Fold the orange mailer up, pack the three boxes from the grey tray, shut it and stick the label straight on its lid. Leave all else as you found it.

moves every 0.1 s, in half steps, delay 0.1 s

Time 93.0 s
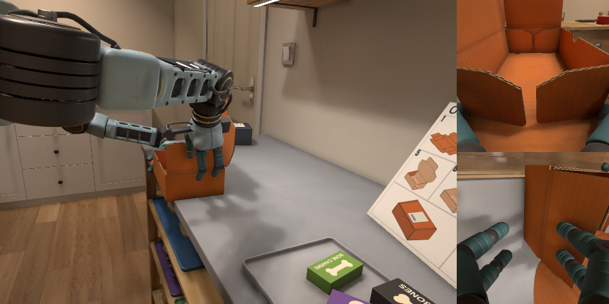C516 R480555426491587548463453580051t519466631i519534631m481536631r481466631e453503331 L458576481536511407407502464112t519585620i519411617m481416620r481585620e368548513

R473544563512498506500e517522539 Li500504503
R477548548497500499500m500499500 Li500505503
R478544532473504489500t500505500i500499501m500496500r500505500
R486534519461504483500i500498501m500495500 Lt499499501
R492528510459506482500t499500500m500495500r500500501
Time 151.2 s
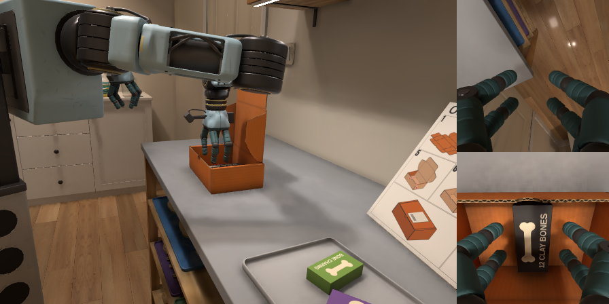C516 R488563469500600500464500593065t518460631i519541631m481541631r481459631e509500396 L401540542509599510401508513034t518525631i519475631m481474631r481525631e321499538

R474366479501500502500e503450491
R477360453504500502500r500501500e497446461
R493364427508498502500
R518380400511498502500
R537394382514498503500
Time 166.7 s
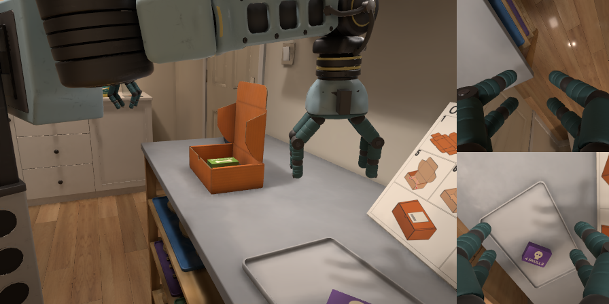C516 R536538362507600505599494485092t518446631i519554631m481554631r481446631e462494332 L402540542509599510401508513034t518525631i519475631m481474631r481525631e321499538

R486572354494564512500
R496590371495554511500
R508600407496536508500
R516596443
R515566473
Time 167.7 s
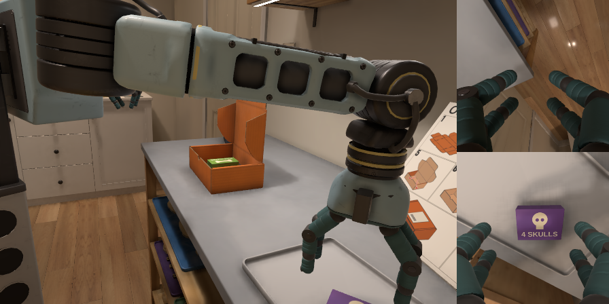C516 R536561333500600500585500447092t518446631i519554631m481554631r481446631e460496332 L402540542509599510401508513034t518525631i519475631m481474631r481525631e321499538

R502512499
R509532496499500498500e511516505
R514554493e517518507
R513570494
R508570494
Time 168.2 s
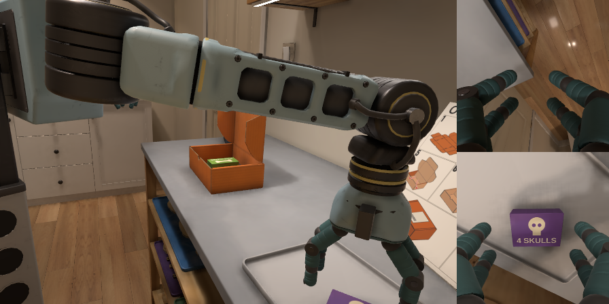C516 R538567333500600500585500447092t518446631i519554631m481554631r481446631e462498332 L402540542509599510401508513034t518525631i519475631m481474631r481525631e321499538

R503560498
R499542498
R497524499
hold
hold
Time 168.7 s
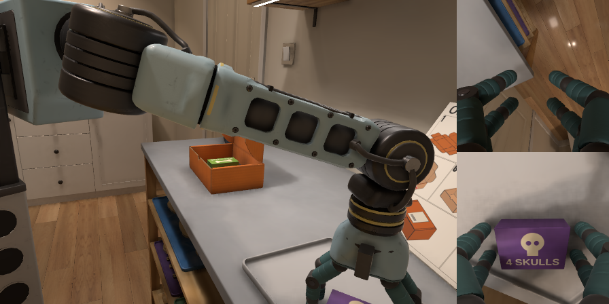C516 R538577332500600500585500447092t518446631i519554631m481554631r481446631e465500334 L402540542509599510401508513034t518525631i519475631m481474631r481525631e321499538

Rt500504500i500495500m500496500r500504500
hold
Rm500496500r500504500
Rt500504500i500495500m500496500r500505500
Rt500504500i500495500m500495500r500505500
Rt500504500i500495500
Rt500504500i500495500m500495500r500505500
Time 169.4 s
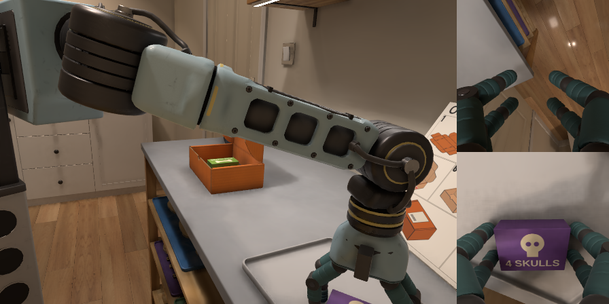C516 R538577332500600500585500447080t518452631i519548631m481549631r481452631e465500334 L402540542509599510401508513034t518525631i519475631m481474631r481525631e321499538

Rt500504500i500495500m500495500r500505500
Rt500504500i500495500m500495500r500505500
Rt500499500i500500499m500495500r500499500
Rt500502500i500495500r500505500
Rt500508500i500487500m500488500r500513500
Rt500514499i500479498m500480498r500522498
Rt500515499i500478498m500479498r500523498
R498488501
R498470501t500513499
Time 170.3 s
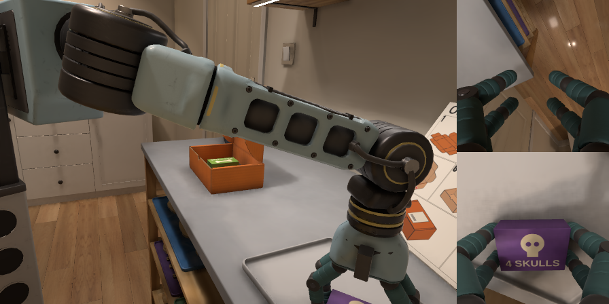C516 R539577332500600500585500447069t518457631i519542631m481542631r481457631e465500334 L402540542509599510401508513034t518525631i519475631m481474631r481525631e321499538

R497438507m500479498
R493404517
R488384528e479480490
R484380533e474484491
R486404529
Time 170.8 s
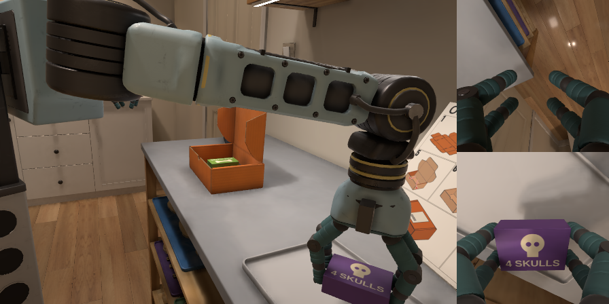C516 R538562335501600500585499447069t518457631i519542631m481542631r481457631e462497332 L402540542509599510401508513034t518525631i519475631m481474631r481525631e321500538

R491442518
R496474508
hold
hold
hold
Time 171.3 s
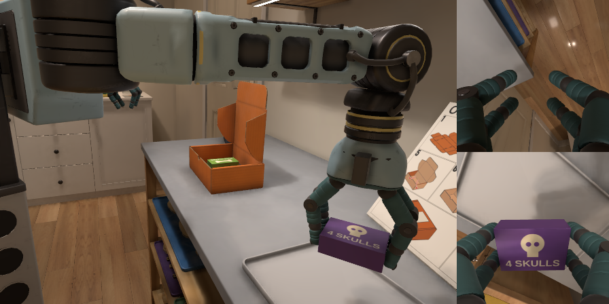C516 R537552338500600500585500447069t518457631i519542631m481542631r481457631e460496332 L402540542509599510401508513034t518525631i519475631m481474631r481525631e321499538

hold
hold
R496498501
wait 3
R500484532502494496500
R504470568504488495500
R506452610506482491500
R508440641509478489500
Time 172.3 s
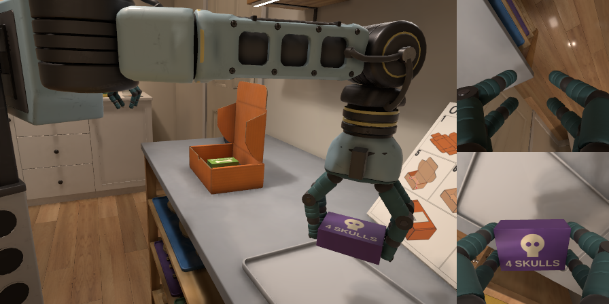C516 R537550344502600501587499451069t518457631i519542631m481542631r481457631e461495332 L402540542509599510401508513034t518525631i519475631m481474631r481525631e321499538

R509434657510474486500
R510432666510472486500e546502517
R510430666510472486500e558504523
R509430667511472488500e567500529
R510428668513472486500e575496538
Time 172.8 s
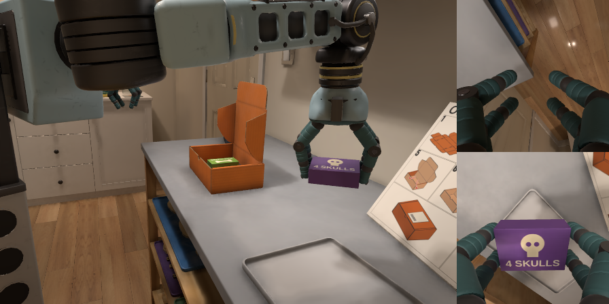C516 R539538373510599506593493465069t518457631i519542631m481542631r481457631e467495334 L402540542509599510401508513034t518525631i519475631m481474631r481525631e321500538

R510430668513470486500e582492548
R509428667511470485500
R502430664510470486500
R471436654509468489500
R432444637507464493500
